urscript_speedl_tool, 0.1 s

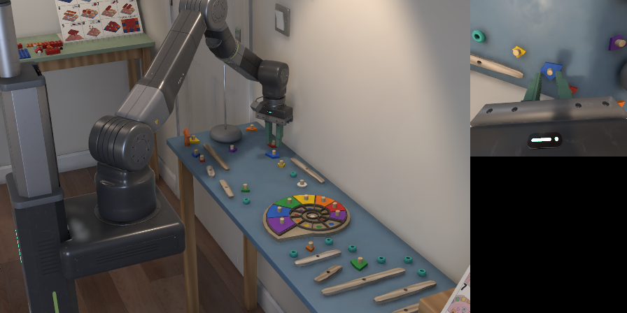R 109 924 2011, 0 100 0, -79 0 61, 26. Base. Camera 981, -1 44 90, 100 2 0

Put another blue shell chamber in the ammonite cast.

speedl(in_tool([-0.004, 0.008, 0.001, 0.00, 0.00, 0.00]), a=5)
rq_move(195)
set_base([0.000, 0.000, 0.00])
